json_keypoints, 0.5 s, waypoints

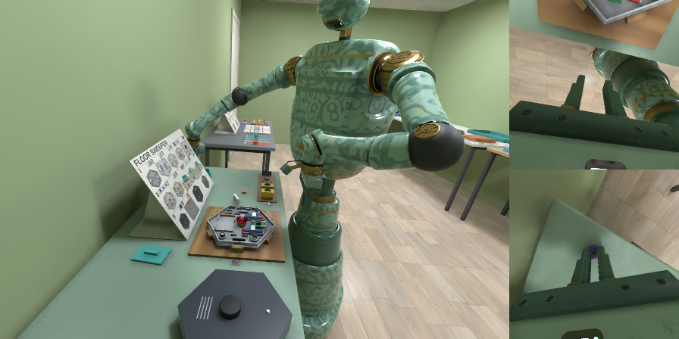R 447 -539 25, 3 -13 -99, -98 -22 0, 13. L 252 179 122, 0 0 -100, -50 -87 0, 32. Base. Camera 725 675 512, -45 -81 -38, -89 46 6
{"right": {"points": [444.3, -523.4, 144.2, 463.3, -535.8, 25.3, 431.3, -543.0, 25.4]}, "left": {"points": [252.3, 179.3, 242.5, 239.0, 156.8, 122.5, 264.7, 201.6, 122.4]}, "base": [0.0, 0.0, 0.000]}

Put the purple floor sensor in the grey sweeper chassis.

{"right": {"points": [444.3, -523.8, 155.3, 457.4, -537.4, 36.4, 437.9, -541.8, 36.4]}, "base": [0.0, -0.1, 0.000]}
